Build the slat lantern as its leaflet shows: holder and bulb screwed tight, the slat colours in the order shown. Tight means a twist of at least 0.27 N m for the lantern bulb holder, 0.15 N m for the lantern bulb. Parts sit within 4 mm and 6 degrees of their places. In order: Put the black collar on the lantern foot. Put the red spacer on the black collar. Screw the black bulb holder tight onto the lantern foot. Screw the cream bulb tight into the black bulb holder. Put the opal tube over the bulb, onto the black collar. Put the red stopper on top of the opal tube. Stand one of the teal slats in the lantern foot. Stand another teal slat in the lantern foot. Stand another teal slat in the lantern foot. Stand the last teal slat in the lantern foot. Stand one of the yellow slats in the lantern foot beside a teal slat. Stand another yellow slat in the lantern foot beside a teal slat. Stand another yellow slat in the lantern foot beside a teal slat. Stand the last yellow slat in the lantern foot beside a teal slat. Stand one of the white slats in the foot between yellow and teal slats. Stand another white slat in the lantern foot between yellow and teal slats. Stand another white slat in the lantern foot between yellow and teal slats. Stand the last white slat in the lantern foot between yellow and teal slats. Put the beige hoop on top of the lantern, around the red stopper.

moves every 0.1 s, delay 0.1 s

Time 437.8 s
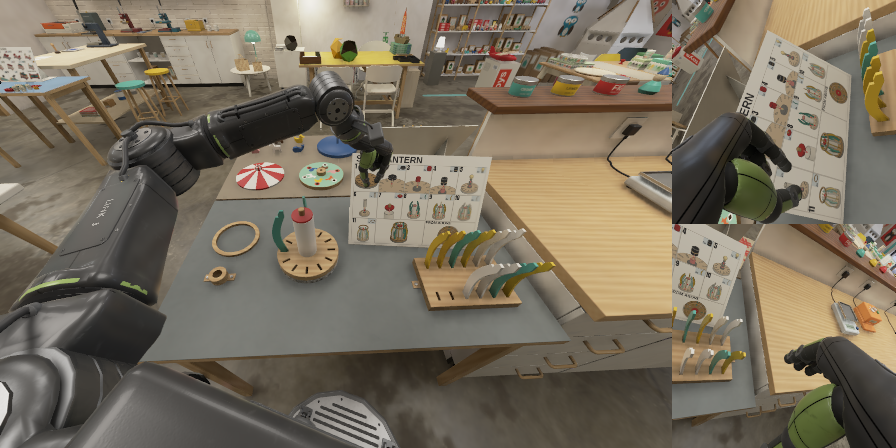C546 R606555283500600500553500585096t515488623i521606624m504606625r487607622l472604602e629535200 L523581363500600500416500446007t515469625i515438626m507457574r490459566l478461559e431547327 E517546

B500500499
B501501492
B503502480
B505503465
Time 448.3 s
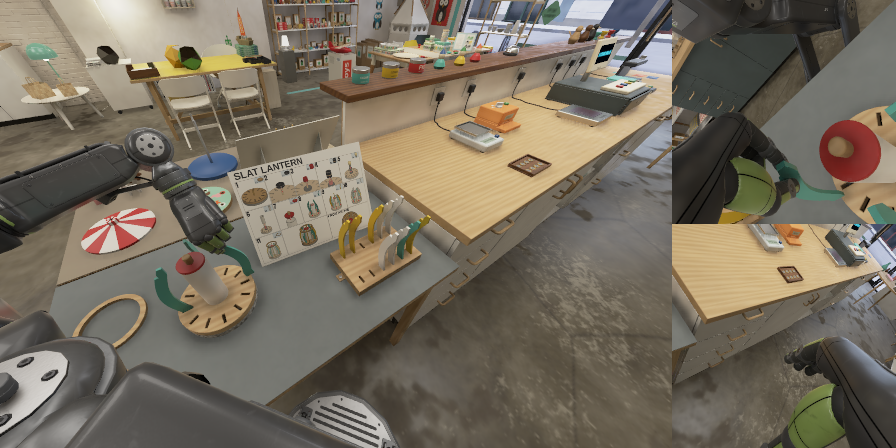C546 R606555283500600500553500585096t515488623i521606624m504606625r487607622l472604602e629535200 L435601329510598516443492581000t515461624i516445625m507455563r490458556l478458551e377555283 E517546

L500502500
hold
L500501499
L500502499
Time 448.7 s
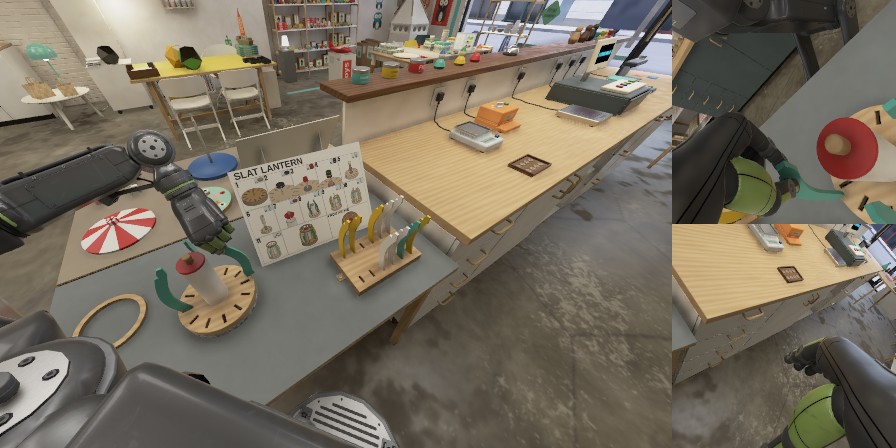C546 R606555283500600500553500585096t515488623i521606624m504606625r487607622l472604602e629535200 L435602329510598516443492581000t515461624i516445625m507455563r490458556l478458551e377555283 E517546

L500503499
L500503500
L500499500
hold
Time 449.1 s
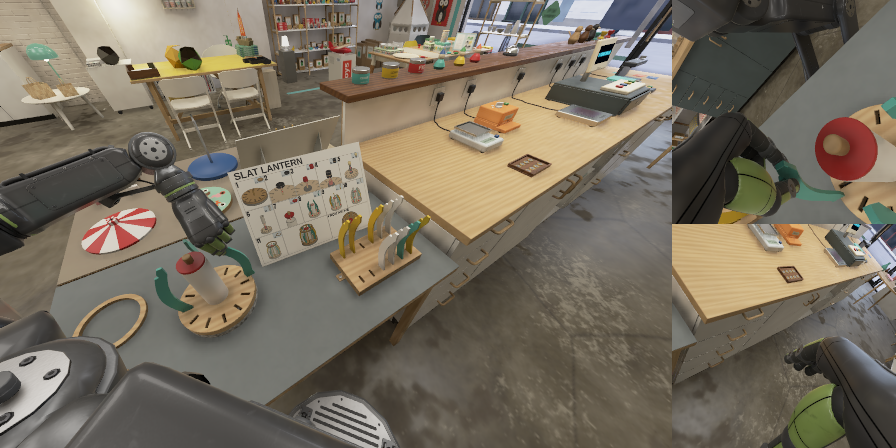C546 R606555283500600500553500585096t515488623i521606624m504606625r487607622l472604602e629535201 L435603329510598517443492581000t515461624i516446625m507455563r490458556l478458551e377555283 E517546

hold
hold
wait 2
L500498499
L501496498
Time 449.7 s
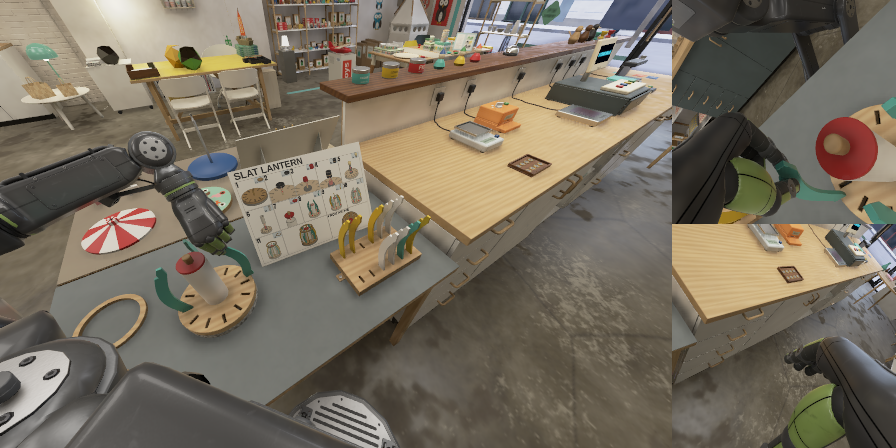C546 R606555283500600500553500585096t515488623i521606624m504606625r487607622l472604602e629535200 L435603329510598516443492581000t515461624i516446625m507455563r490458556l478458551e377555283 E517546

L501495496
L502495494
L502495494
L501496495
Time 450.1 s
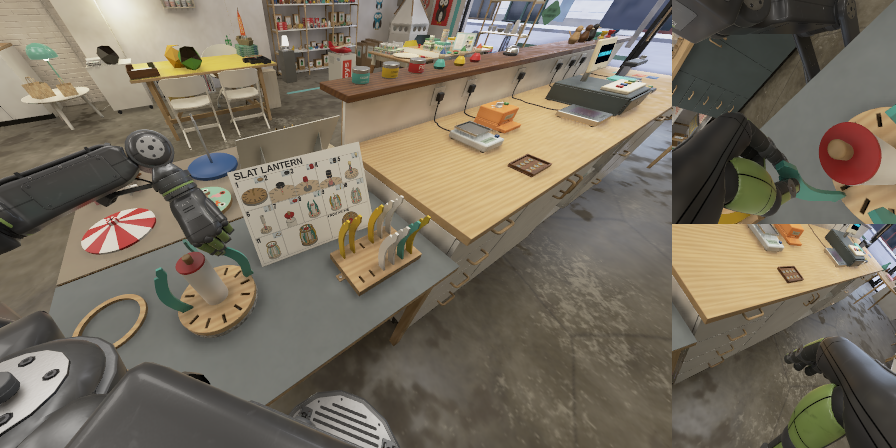C546 R606555283500600500553500585096t515488623i521606624m504606625r487607622l472604602e629535200 L435601327510598517443492582000t515461624i516446625m507455563r490458556l478458551e377555282 E517546

hold
hold
hold
hold
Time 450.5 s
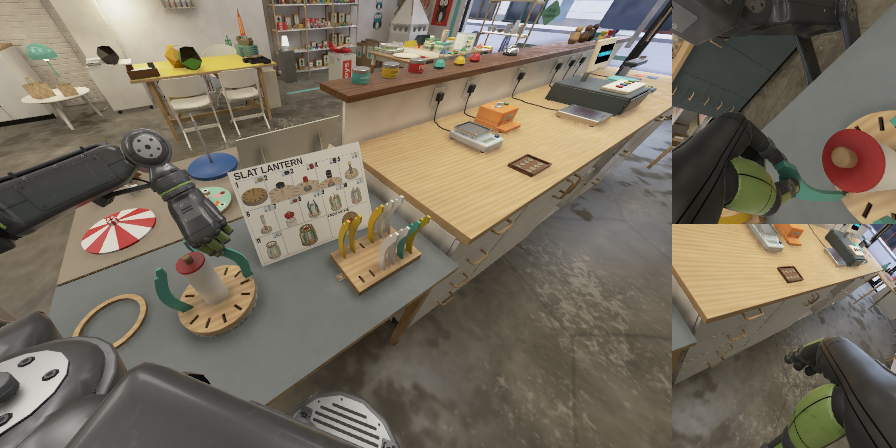C546 R606555283500600500553500585096t515488623i521606624m504606625r487607622l472604602e629535200 L435601326510598517443492581000t515461624i516446625m507455563r490458556l478458551e376555281 E517546

hold
L501499500
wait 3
L500500500
L499501502
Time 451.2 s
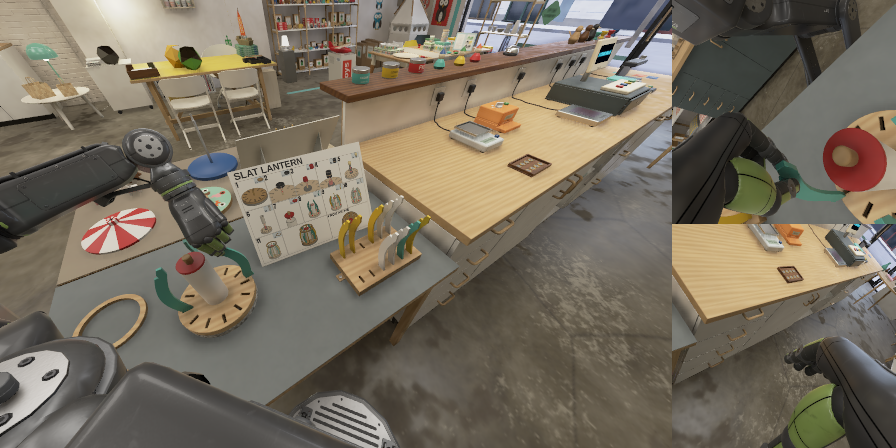C546 R606555283500600500553500585096t515488623i521606624m504606625r487607622l472604602e629535200 L436601327510598516443492581000t515461624i516446625m507455563r490458556l478458551e376555282 E517546

L498501503
L498501504
L499501504
L499501503
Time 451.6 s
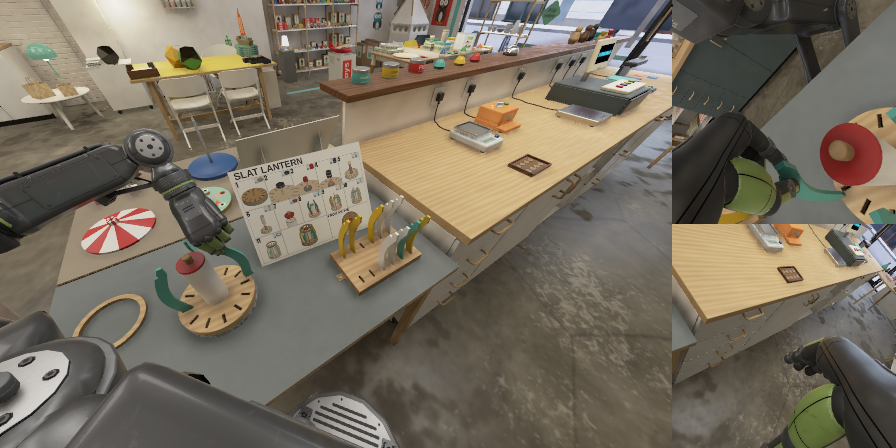C546 R606555283500600500553500585096t515488623i521606624m504606625r487607622l472604602e629535200 L435601328510598516443492581000t515461624i516446625m507455563r490458556l478458551e377555282 E517546

L499501502
L500502501
L500502500
L500502500
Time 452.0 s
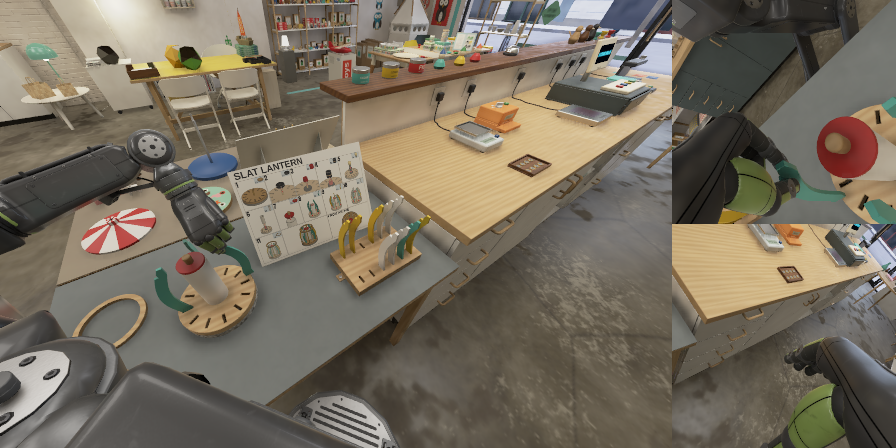C546 R606555283500600500553500585096t515488623i521606624m504606625r487607622l472604602e629535200 L435602329510598516443492581000t515461624i516446625m507455563r490458556l478458551e377555283 E517546

L500502499
L500502499
L500499500
hold
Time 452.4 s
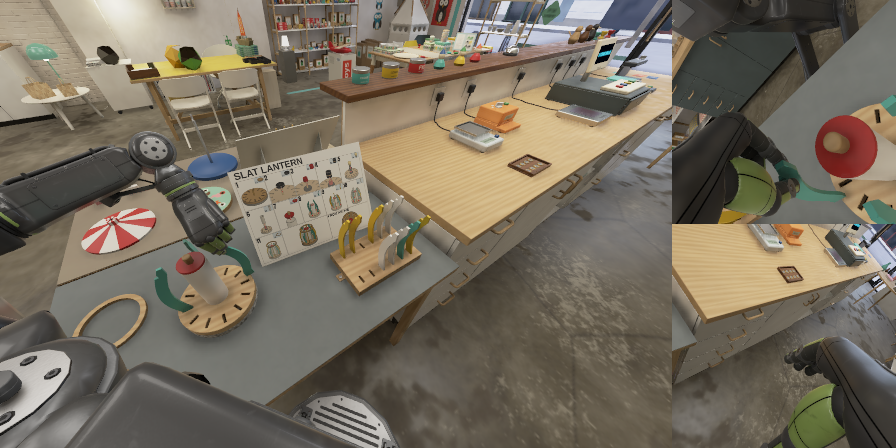C546 R606555283500600500553500585096t515488623i521606624m504606625r487607622l472604602e629535201 L435603329510598517443492581000t515461624i516446625m507455563r490458556l478458551e377555283 E517546

hold
hold
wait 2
L500498498
L501497497
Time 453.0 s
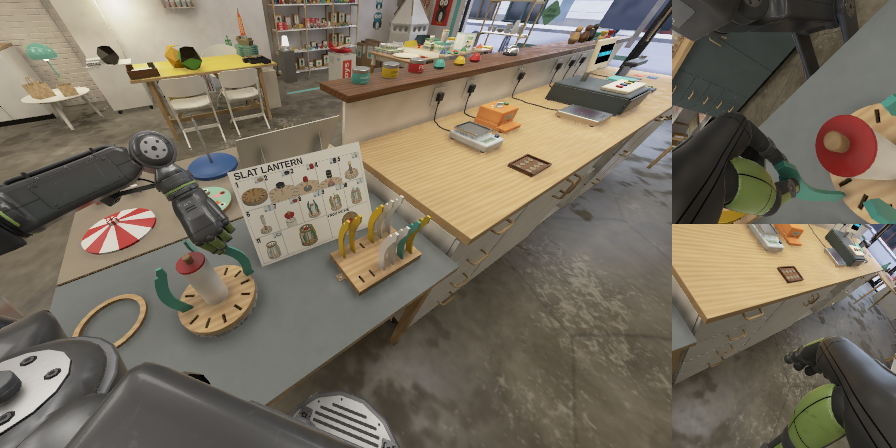C546 R606555283500600500553500585096t515488623i521606624m504606625r487607622l472604602e629535200 L435603329510598516443492581000t515461624i516446625m507455563r490458556l478458551e377556283 E517546

L501495496
L502494494
L502495494
L501497496
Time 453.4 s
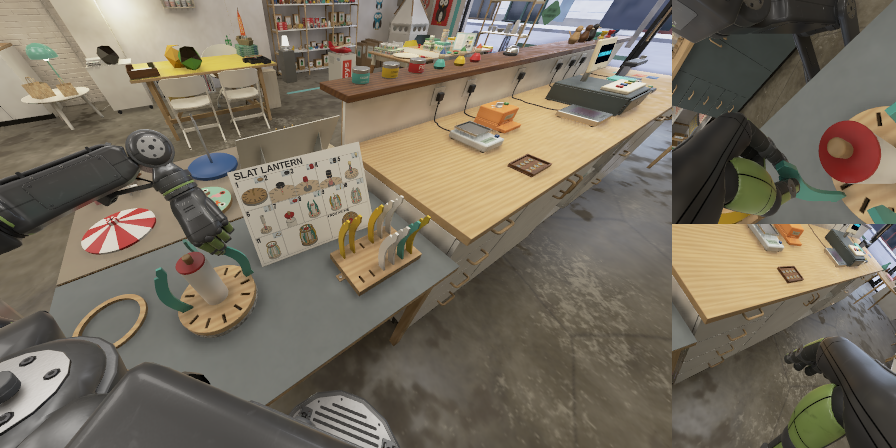C546 R606555283500600500553500585096t515488623i521606624m504606625r487607622l472604602e629535200 L435601328510598516443492582000t515461624i516446625m507455563r490458556l478458551e377555282 E517546

L500498498t501488496
hold
L500499499
hold
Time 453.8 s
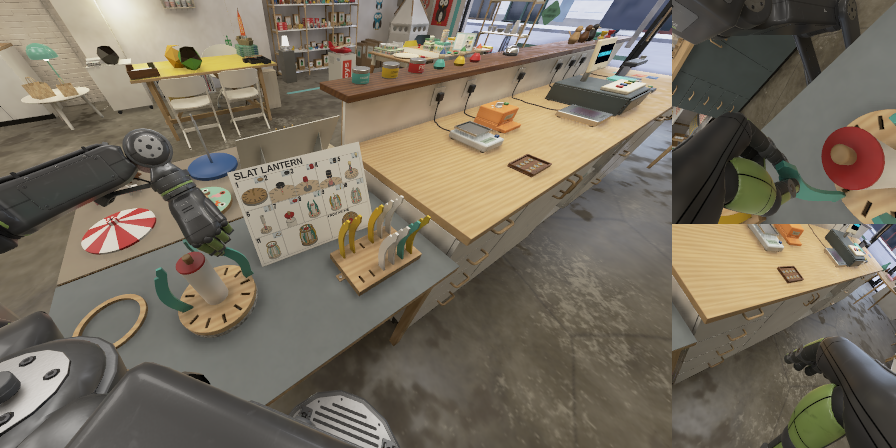C546 R606555283500600500553500585096t515488623i521606624m504606625r487607622l472604602e629535200 L435601327510598517443492581000t515461624i516446625m507455563r490458556l478458551e376555282 E517546

hold
L500500501
L500501503
L499502504
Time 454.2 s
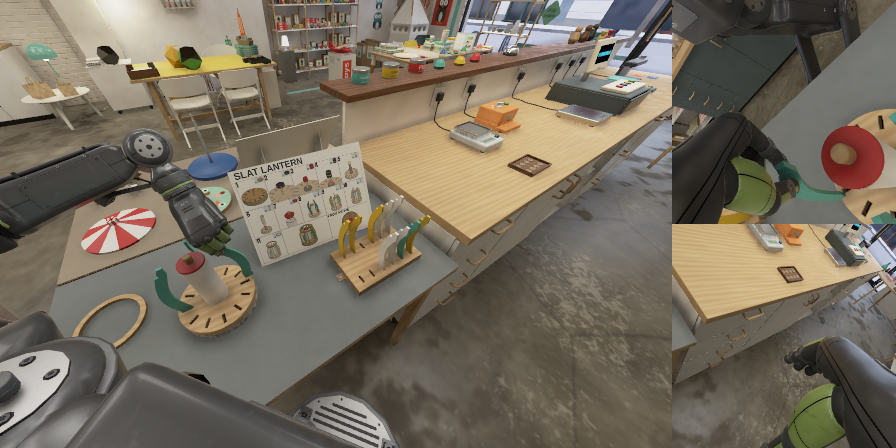C546 R606555283500600500553500585096t515488623i521606624m504606625r487607622l472604602e629535200 L435601327510598517443492581000t515461624i516446625m507455563r490458556l478458551e376555282 E517546

L499502504
L500502502
L500502500
L500502499
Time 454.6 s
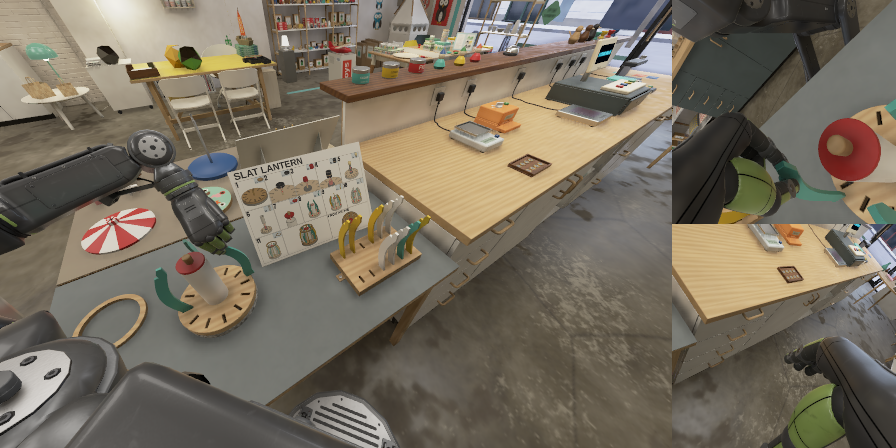C546 R606555283500600500553500585096t515488623i521606624m504606625r487607622l472604602e629535200 L435602329510598516442492581000t515461624i516446625m507455563r490458556l478458551e377555283 E517546

L500502499
L500502499
L500502500
L500499500
hold
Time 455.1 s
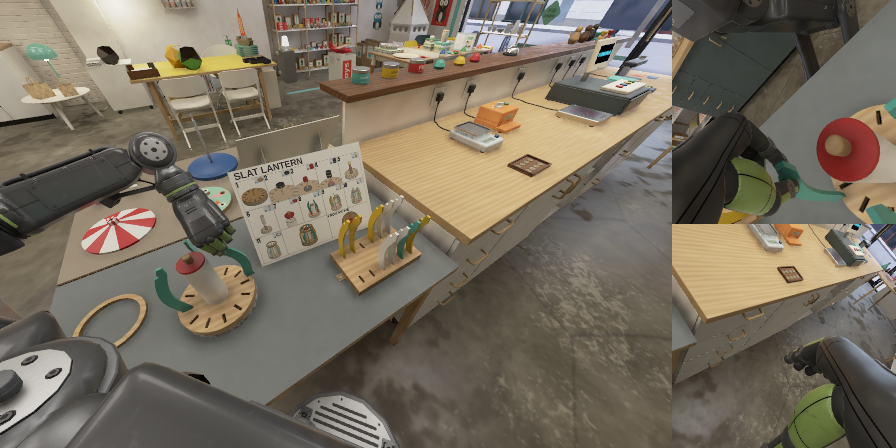C546 R606555283500600500553500585096t515488623i521606624m504606625r487607622l472604602e629535201 L435603329510598517443492581000t515461624i516446625m507455563r490458556l478458551e377555283 E517546

hold
hold
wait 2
L500498499
L501497498
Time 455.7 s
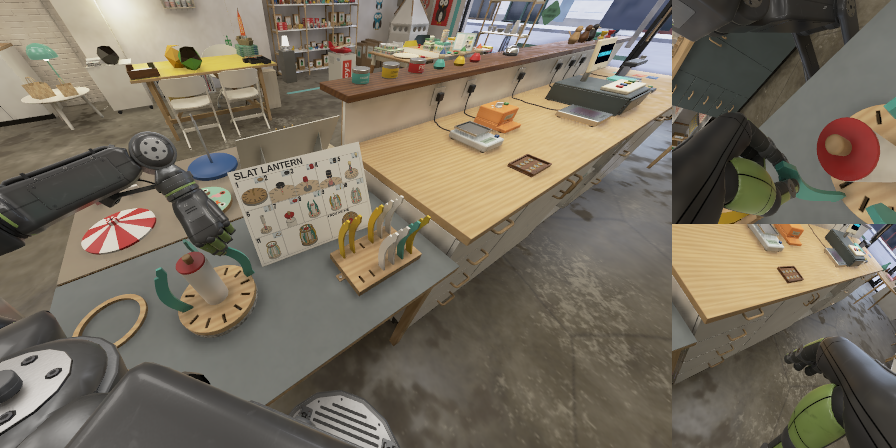C546 R606555283500600500553500585096t515488623i521606624m504606625r487607622l472604602e629535200 L435603329510598516443492581000t515461624i516446625m507455563r490458556l478458551e377555283 E517546

L501495496
L501494494
L502495494
L502497495
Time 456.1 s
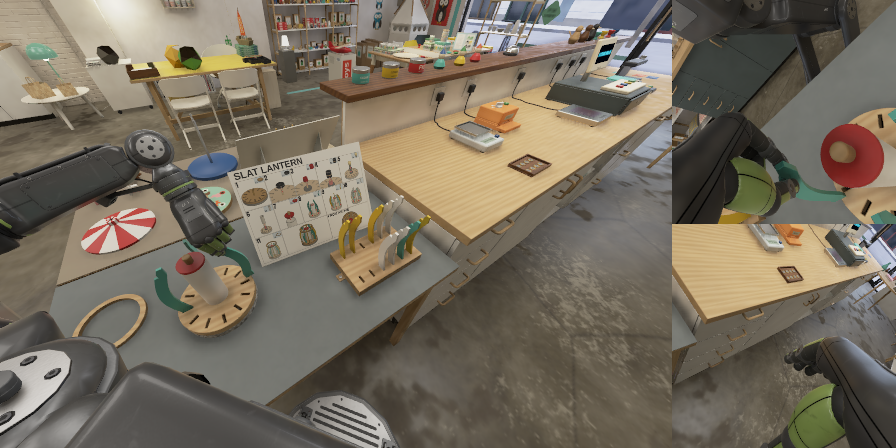C546 R606555283500600500553500585096t515488623i521606624m504606625r487607622l472604602e629535200 L435601327510598517443492582000t515461624i516446625m507455563r490458556l478458551e377555282 E517546

hold
L500498499
hold
hold
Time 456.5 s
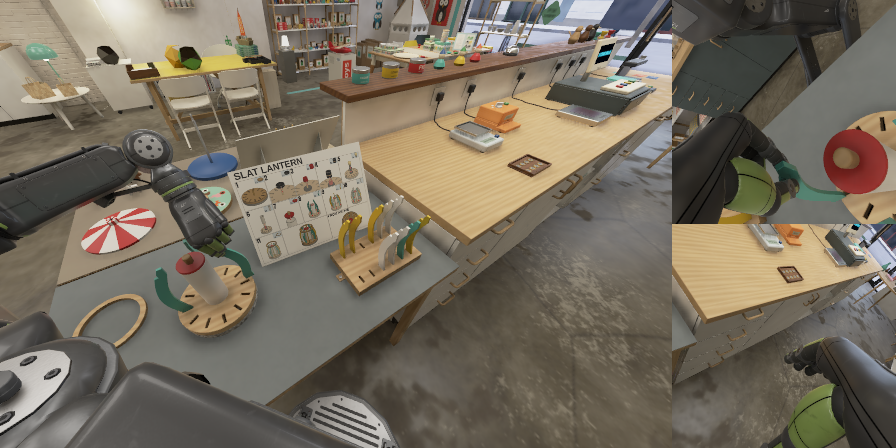C546 R606555283500600500553500585096t515488623i521606624m504606625r487607622l472604602e629535200 L436601326510598517443492581000t515461624i516446625m507455563r490458556l478458551e376555281 E517546

L500500500
L499500501
L499501503
L499501504
L499501504
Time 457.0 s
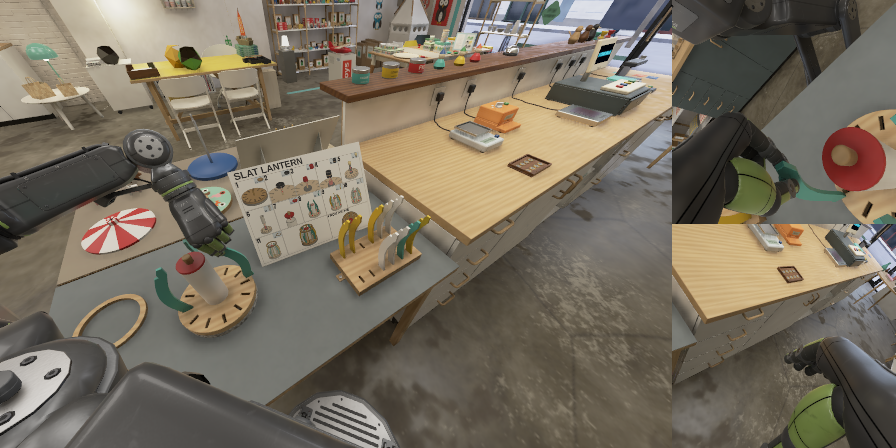C546 R606555283500600500553500585096t515488623i521606624m504606625r487607622l472604602e629535200 L436601327510598517443492581000t515461624i516446625m507455563r490458556l478458551e376555282 E517546

L498501503
L498501503t503487495i502511496
L499502502
L500502500
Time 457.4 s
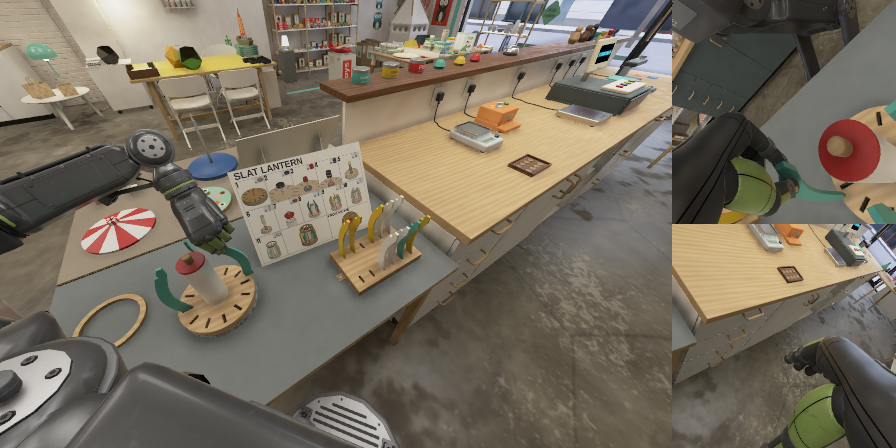C546 R606555283500600500553500585096t515488623i521606624m504606625r487607622l472604602e629535200 L435602329510598516442492581000t515461624i516446625m507455563r490458556l478458551e377555283 E517546

L500502500
L500502499
L501502499
L500502499
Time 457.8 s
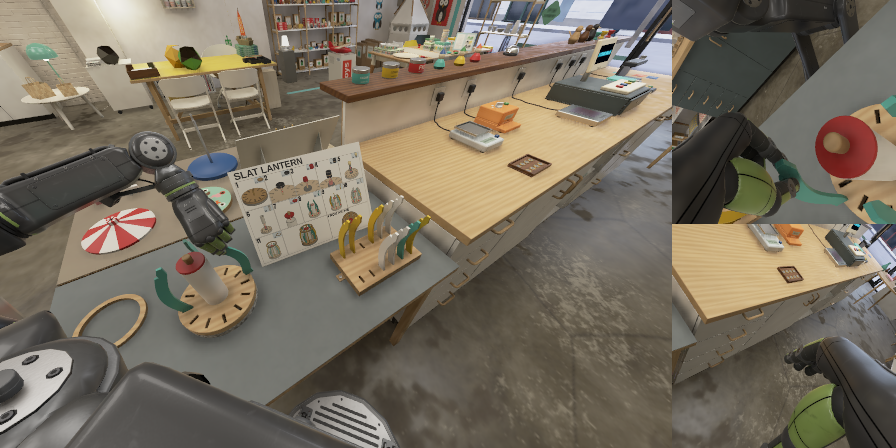C546 R606555283500600500553500585096t515488623i521606624m504606625r487607622l472604602e629535200 L435603329510598516443492581000t516461624i516445625m507455563r490458556l478458551e377556283 E517546

L500499500
hold
hold
Lt502489496
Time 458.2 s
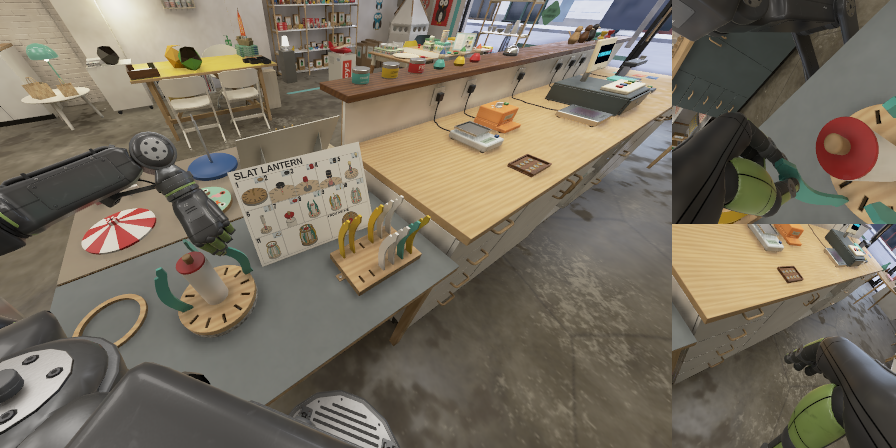C546 R606555283500600500553500585096t515488623i521606624m504606625r487607622l472604602e629535201 L435603329510598516443492581000t516461624i516445625m507455563r490458556l478458551e377556283 E517546

hold
hold
L500498499
L500496498
L501495496
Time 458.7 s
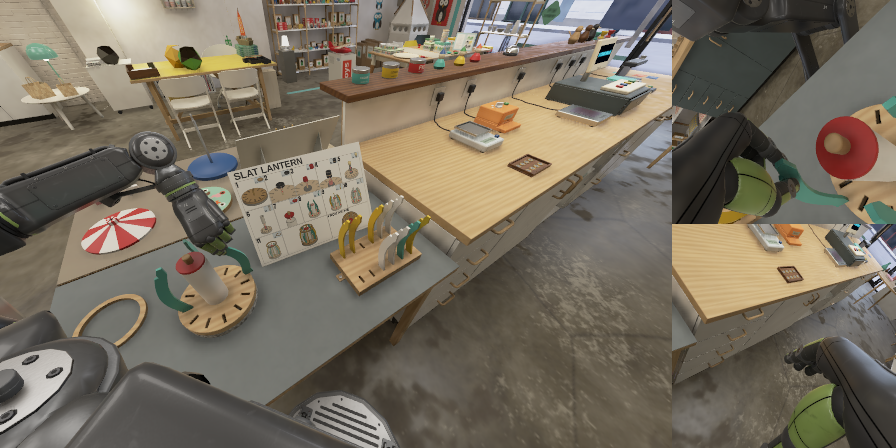C546 R606555283500600500553500585096t515488623i521606624m504606625r487607622l472604602e629535200 L435603329510598516443492581000t516461624i516445625m507455563r490458556l478458551e377556283 E517546

L502495494
L502495494
L501496495
hold
